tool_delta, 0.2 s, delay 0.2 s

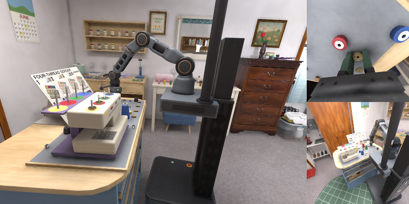R -279 373 1099, 0 100 0, -58 0 81, 25. Base. Camera 406, 2 33 94, 100 -5 0

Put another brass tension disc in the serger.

R519462428500500506490 B500500500
